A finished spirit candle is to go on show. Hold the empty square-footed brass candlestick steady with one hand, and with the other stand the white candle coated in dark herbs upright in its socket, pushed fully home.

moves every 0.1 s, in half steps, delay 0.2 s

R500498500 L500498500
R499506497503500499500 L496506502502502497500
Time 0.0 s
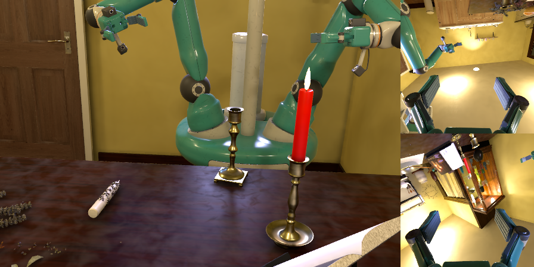C520 R450533557558507419577465553096e481506623 L577533537400507500499488401096e625510606

R496516491511500497470 L492518505504504490484
R492534483521500496500 L485538509507508481500
R490554475529500494500 L479562515511512471500
R488574467538500495500 L479584520514516462500
R486588461546500498500 L482600526513518452500
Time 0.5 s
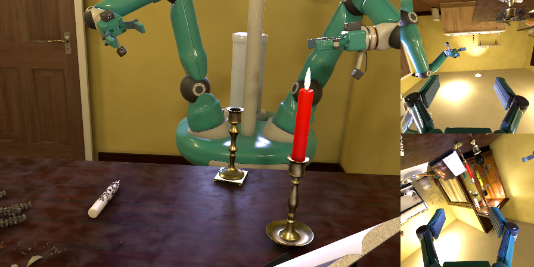C520 R449539554559514420576458549074e479507623 L574539539402517505494492401094e625510605

R486594458548502501500 L490608527510520445500
R484596457548504506500 L499608528505522442500
R484596457545506511500 L510604522501524442500
R482594456543506514500 L518600516494524440500
R480590452540508520500 L528592508490524440500
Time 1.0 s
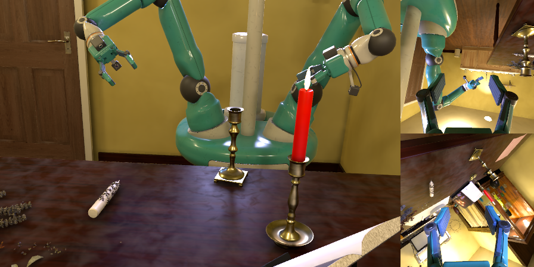C520 R445564543558546433577442527066e468510619 L571568546422558525476508403080e624511600

R479588447534508525500 L533582499484524441500
R480580441527508528500 L535570489478526444500
R481572432522508532500 L535560477473528448500
R484560422514510534500 L531548465469530451500
R489550414507508535500 L525536455465532453500
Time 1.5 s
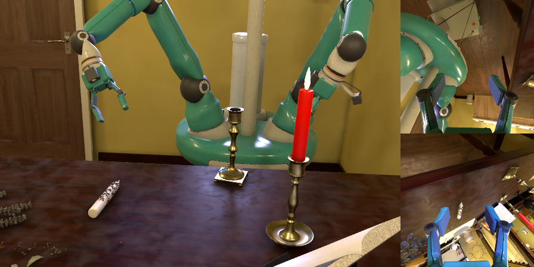C520 R440588528541576449589454504066e459514609 L579591545470592526459513410080e620511593

R496536406500506535500 L516524447462534458500
R505522400491504534500 L507514439459536463500
R518510398484502530500 L491504434458538469500
R528500400482500526500 L478496433458542472500
R533492408480498521500 L463488435458544477500
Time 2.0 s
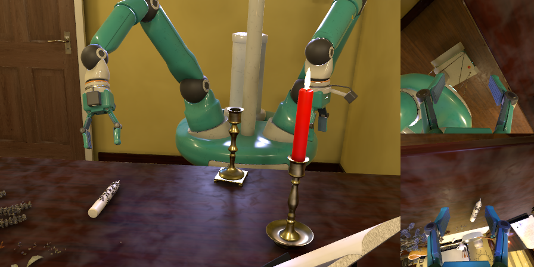C520 R439599503513585449599484498066e456519594 L584599531511599496436504423080e614510588

R536488419479498515500 L447480437458546481500
R533488443482498510500 L432476447458548484500
R525488464487498506500 L419474453461550488500
R513492482493498503500 L407472464464552490500
R504494493 L397470477466554491500
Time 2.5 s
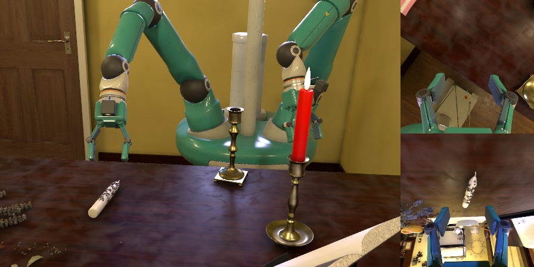C520 R447598481502577436600499502066e458522583 L570596514518586452410495458080e606510586

L391472490469554493500
L389476502473554495500
L397480514476550497500
L409484522482544498500
L431488521488534497500
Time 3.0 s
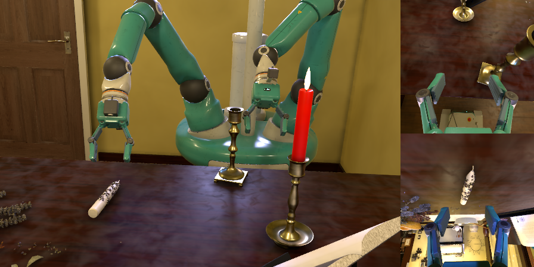C520 R448598480502576435600500502066e459523582 L541589510493568427400497507080e597509585

L455494517492522498500
L476496509496512500500
hold
hold
L502496501
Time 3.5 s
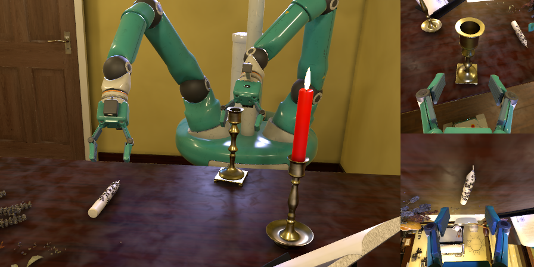C520 R448598480502576435600500502066e459523582 L527588514477562425405500530080e592509586

hold
hold
R501496503
hold
hold
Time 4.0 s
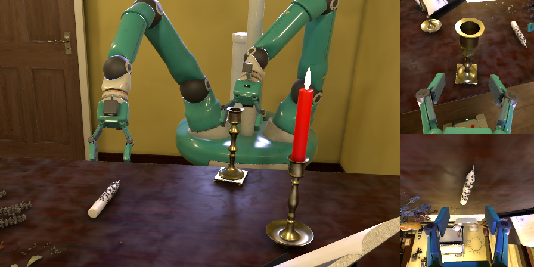C520 R448598480502576435600500502066e459523582 L527587514477562425405500530080e592509586

R500498500 L500498500
R500502496 L499502494
R499510490499500502484 L495508485500500500470
R499522483 L491518473
R500532477 L489528465
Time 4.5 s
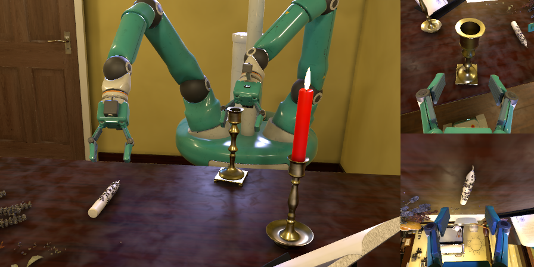C520 R448598479502576435600500502066e459523582 L527588513477562425405500530080e592509585

R500540469 L487532457
R499544467500502500500 L485534456499502502500
R500542469 L488530462
R501534475 L492522471500500500460
R502524482 L494512482500500500460
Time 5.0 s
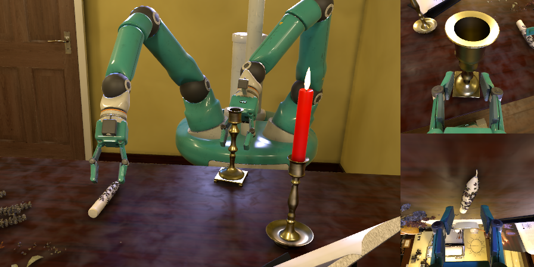C520 R448609472501576435600500502050e458529573 L524597502476562425405500531050e585514576

R500514488498500499460 L496504491499500502460
R501506494498500499460 L498500499500500500467
R501502498500500500460 L499498502
R500498500499500502460
R499498502499500502460
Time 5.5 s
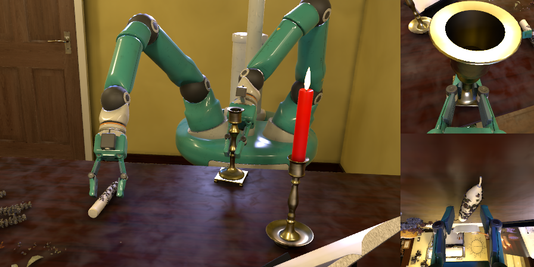C520 R448614468501575434600500501045e457534567 L522600499476562425405500530015e583516572

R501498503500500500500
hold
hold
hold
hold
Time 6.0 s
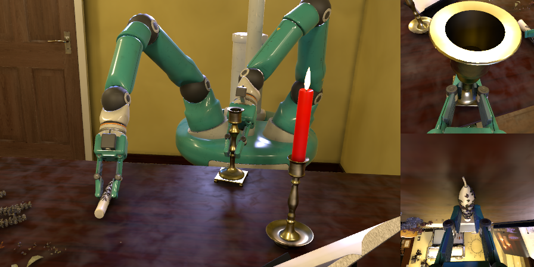C520 R448614467501575434600500501022e457534567 L522600499476562425405500530015e583516572

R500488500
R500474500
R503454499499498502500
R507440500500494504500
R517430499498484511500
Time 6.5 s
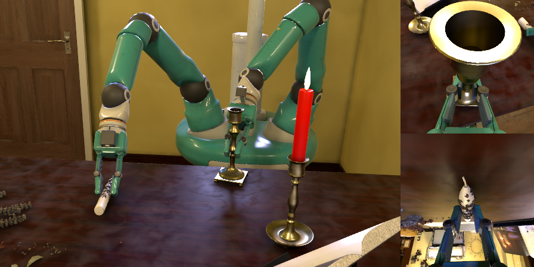C520 R448611467501575434600500502022e458533568 L522600499476562425405500530015e583516572

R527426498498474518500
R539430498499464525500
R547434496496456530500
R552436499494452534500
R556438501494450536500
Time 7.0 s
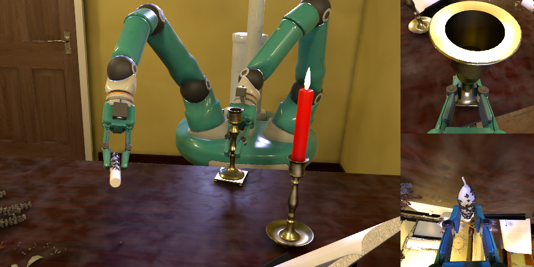C520 R455593467504575434596517524024e462527572 L522600499476562425405500530015e583516572

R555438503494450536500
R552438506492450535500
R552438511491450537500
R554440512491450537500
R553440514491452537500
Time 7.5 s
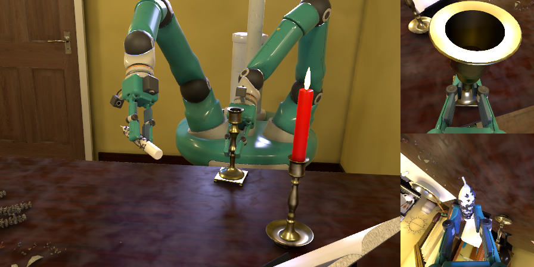C520 R470577467510573432564547560023e467522577 L522600499476562425405500530015e583516572

R551442517490452536500
R550442519489452538500
R550442521489452538500
R549442523489452538500
R548442525489452538500
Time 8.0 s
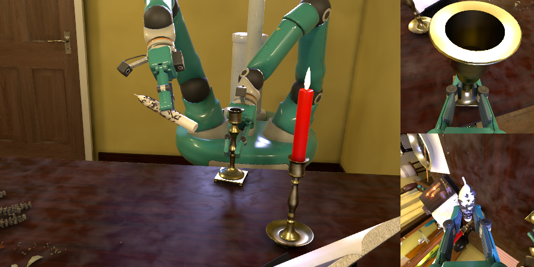C520 R484562471515571431511568573022e471517582 L522600499476562425405500530015e583516572

R546442528487452537500
R545444530486452538500
R541448532486452538500
R541450532486452538500
R540456534484452537500
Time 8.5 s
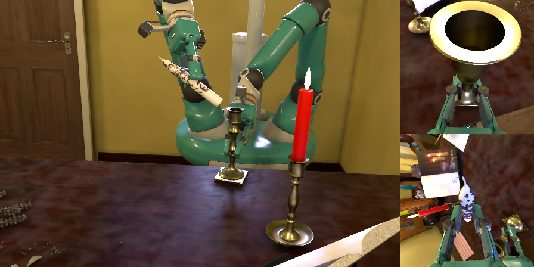C520 R497547478521569431456569557022e474513589 L522600499476562425405500530015e583516572

R539466536484454537500
R539482536483454539500
R537494535483454539500
R536502534483454539500
R536508534481454538500
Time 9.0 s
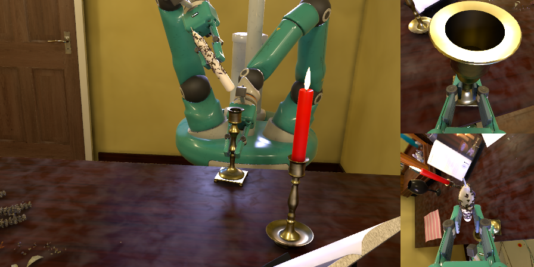C520 R508539488526568431416551518022e475510596 L522600499476562425405500530015e583516572

R535512535481454538500
R534512537481456538500
R532514536482458533500
R528518534484462530500
R519522526487470525500
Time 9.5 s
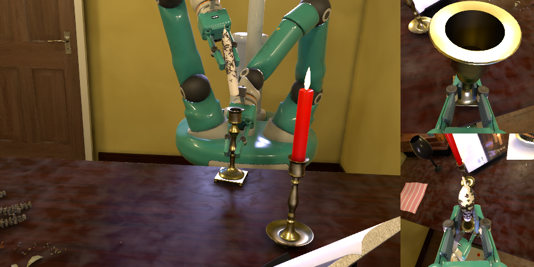C520 R517542497531566432405517474022e474509603 L522600499476562425405500530015e583516572

R513522517492480516500
R508516510495490509500
R504510505498496503500
R501506503
hold
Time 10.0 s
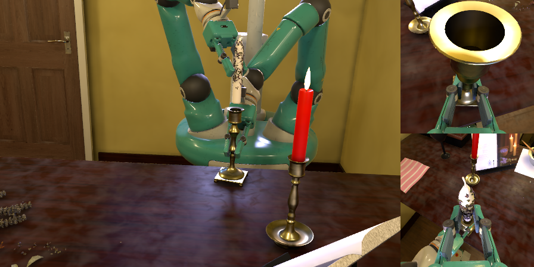C520 R521548502534565432411498454022e473509607 L522600499476562425405500530015e583516572

hold
hold
R499500502
R498504503
R498506503
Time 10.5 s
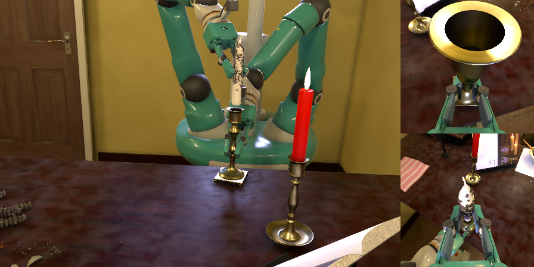C520 R521549502534566433411498454022e473509607 L522600499476562425405500530015e583516572

R498508503
R499510502
R501508503
R501508503
R499508502
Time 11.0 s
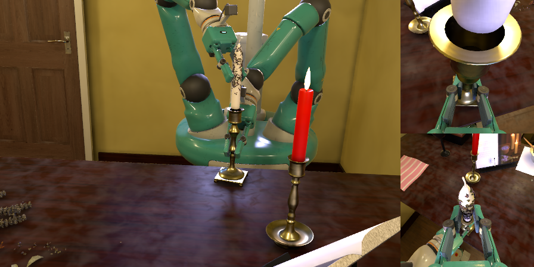C520 R521552502534566432411498454022e472509607 L522600499476562425405500530015e583516572

R500510500
R500510500
R501508503
R501508503
R499508502
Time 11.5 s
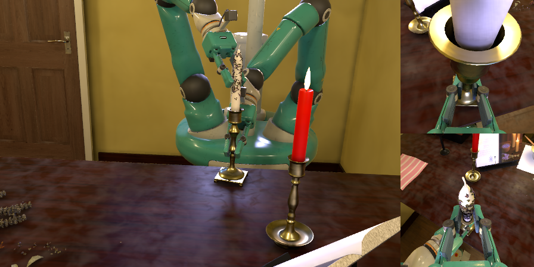C520 R521555502534566432411498454022e472509607 L522600499476562425405500530015e583516572

R500508500
R502508501
R501510503
R499510502
R499508502
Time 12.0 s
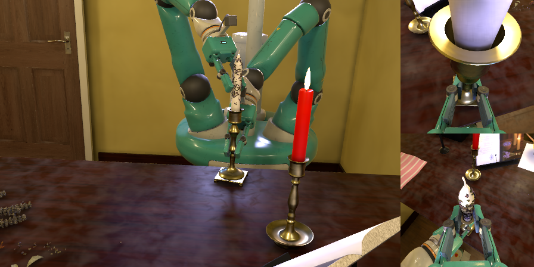C520 R521558502534566433411498454022e472509606 L522600499476562425405500530015e583516572

R499508502
R499508502
R500512500
R500518500
R500498500502500501500 L500498500
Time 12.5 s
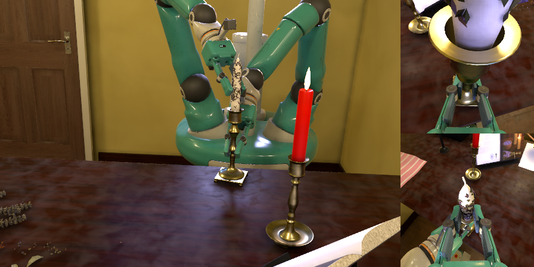C520 R521560502534565432411498454022e472509606 L522600499476562425405500530015e582516572

hold
hold
hold
hold
hold
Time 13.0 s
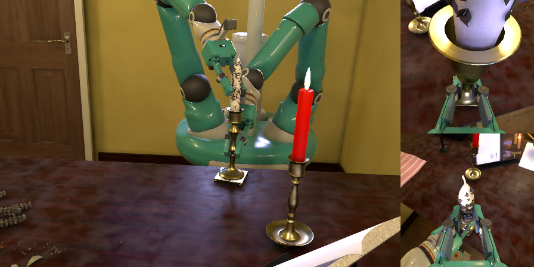C520 R521560502534565432411498454022e472509606 L522600499476562425405500530015e583516572

hold
R502498501501500498530
hold
hold
hold
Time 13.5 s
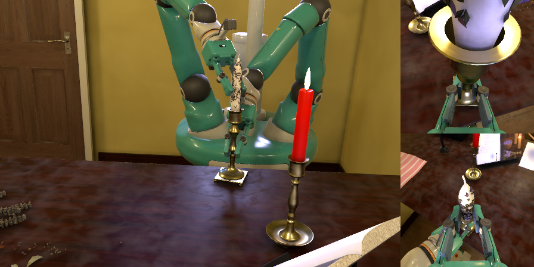C520 R521560502534565432411499454022e472509606 L522600499476562425405500530015e583516572

hold
R499498502
hold
R496494507
R493488515 L500498500500500500535
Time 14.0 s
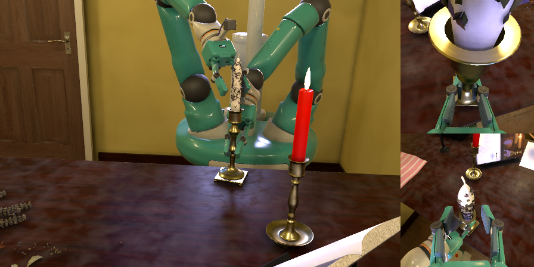C520 R521560502534565433411499454052e472509606 L522600499476562425405500530015e583516572

R486480527
R480474540
R473466552 L501494506
R471462559501500503533 L503490514
R472464558 L507484528
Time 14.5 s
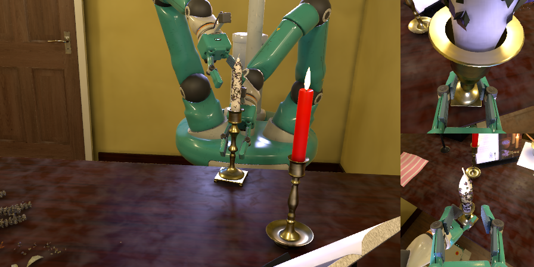C520 R517555509534565432411499454052e470509613 L522600499476562425405500530044e582517572

R476468551500500500500 L513478541
R484478537 L518468555
R490484524 L520464566500500500535
R495492511 L521464565
R498496503 L518470558
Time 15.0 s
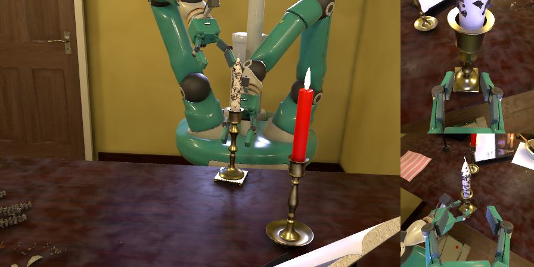C520 R511548522534565432411499454077e465511627 L525594509476562425405500530050e587512578

L514478542
L511486528
L505492515
hold
hold
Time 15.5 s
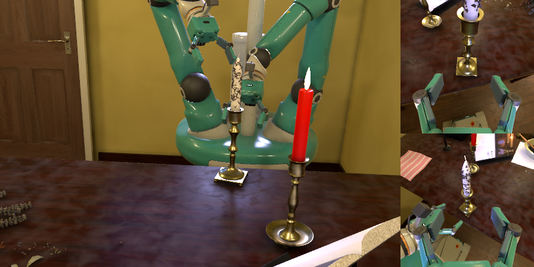C520 R511547523534565432411499454085e464512629 L530588521476562425405500531085e595508589

hold
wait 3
L500496500
hold
L499496502
hold
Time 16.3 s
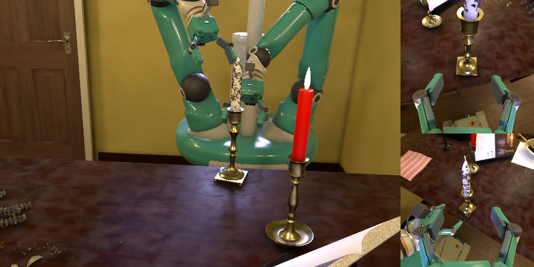C520 R511547522534565432411499454085e464512629 L530588521476562425405500530085e595508590

hold
hold
hold
hold
hold
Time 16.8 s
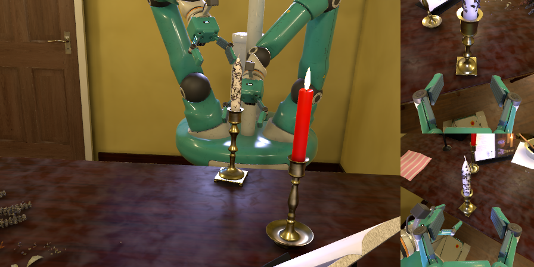C520 R511547522534565432411499454085e465512629 L529588521476562425405500530085e595508590

hold
hold
hold
hold
hold
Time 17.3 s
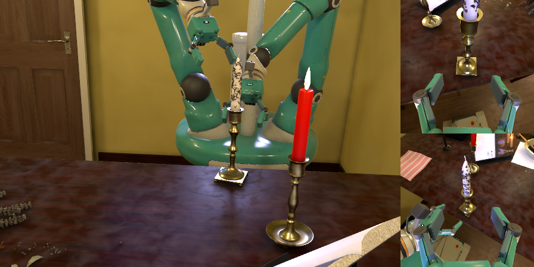C520 R511547522534565432411499454085e465512629 L529588521476562425405500530085e595508590

done
